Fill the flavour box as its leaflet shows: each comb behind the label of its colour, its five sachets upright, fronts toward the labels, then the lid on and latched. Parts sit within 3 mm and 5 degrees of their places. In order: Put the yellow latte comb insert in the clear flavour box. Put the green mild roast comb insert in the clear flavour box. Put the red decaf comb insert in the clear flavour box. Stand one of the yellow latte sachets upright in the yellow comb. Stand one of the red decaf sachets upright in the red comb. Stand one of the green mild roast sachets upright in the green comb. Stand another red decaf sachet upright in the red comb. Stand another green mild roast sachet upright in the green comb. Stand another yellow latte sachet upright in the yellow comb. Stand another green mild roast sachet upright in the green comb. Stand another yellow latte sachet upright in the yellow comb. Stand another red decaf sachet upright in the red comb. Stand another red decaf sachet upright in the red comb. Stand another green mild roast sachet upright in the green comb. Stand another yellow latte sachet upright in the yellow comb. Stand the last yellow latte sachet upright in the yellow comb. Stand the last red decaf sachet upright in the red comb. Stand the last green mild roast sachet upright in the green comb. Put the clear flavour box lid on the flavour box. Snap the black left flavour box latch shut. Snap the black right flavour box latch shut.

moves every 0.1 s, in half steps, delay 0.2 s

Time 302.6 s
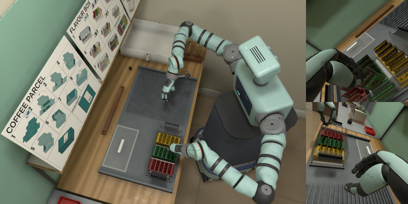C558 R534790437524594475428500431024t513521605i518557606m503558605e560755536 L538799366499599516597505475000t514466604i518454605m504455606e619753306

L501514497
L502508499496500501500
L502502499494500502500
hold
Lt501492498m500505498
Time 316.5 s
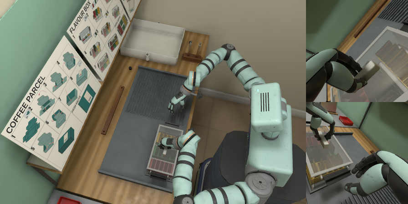C558 R543790417509594467404500473024t513521605i518557606m503558605e612755492 L528801371498600499597502474011t513472604i518448605m503448605e541746292

R503518497500544500500 Lt500501500i500501500m500501500
R504522494500550500500 L503498497i500499500m500499500
R502526495501548502500t500498500 Lt500501500i500498500m500498500
R503536497501544502500 Lt500501500i500498500m500497500
R503548497500536500500 L502494499t500503500i500497500m500497500
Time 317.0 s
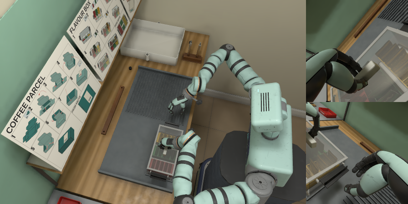C558 R543794417499594466400500503029t512519605i518560606m503561605e612755492 L528801371498600499597502474014t513473604i518447605m503447605e542746292

R503558497500522500500 L502476499t500508500i500493500m500494500
R503562497 L500458494502500499500i500494500
R502540499 L496460465507500497500
L489470430515500494500
L480486396521500494500
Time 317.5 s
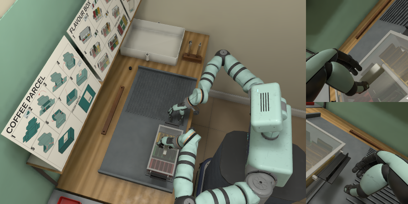C558 R543809417491594467403500525030t513518605i518560606m503561605e608763489 L528796370498600501597502474027t513480604i518440605m503441605e542743291

L475500375525500493500
L474506369527500492500
L476508372525500493500
R503498501 L477520387523498493500
L481538409519498495500
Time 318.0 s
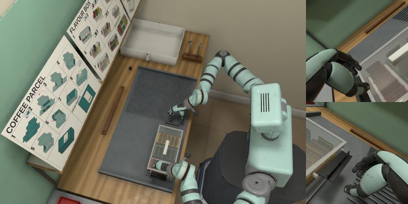C558 R542810416491594467403500525030t513518605i518560606m503561605e608765489 L522795340505597522597501474029t513481604i518439605m503440605e562744256

L489560447511500496500
L497572480
L501548497
L503514501
hold
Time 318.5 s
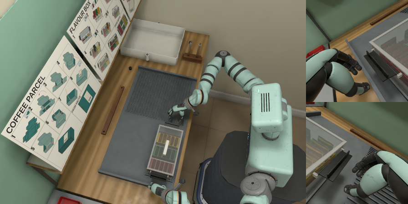C558 R542810416491594467403500525030t513518605i518560606m503561605e608765489 L518809324509594533597500474029t513481604i518439605m503440605e577743245

hold
hold
hold
L501498504
L500498504
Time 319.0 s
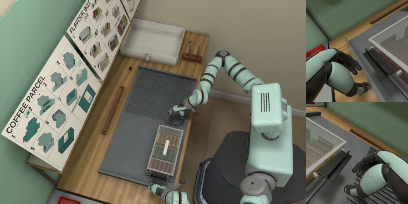C558 R543810416491594467403500525030t513518605i518560606m503561605e608765489 L518809324509594533597500475029t513481604i518439605m503440605e577744245

hold
hold
hold
R500500489500502500500 L507498512e489500506
R497502480 L511498524
R494498479 L509496524
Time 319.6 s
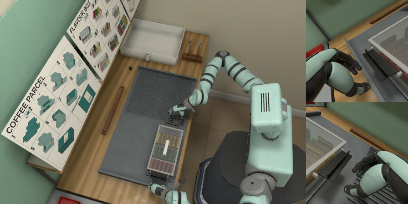C558 R542810416491594467403500525030t513518605i518560606m503561605e607765489 L518810325509594533597500475029t513481604i518439605m503440605e576744246

R497492482 L508492521
R501484485 L508484516
R500476487 L507476512
R500474487 L507474514
R500478487 L506478515
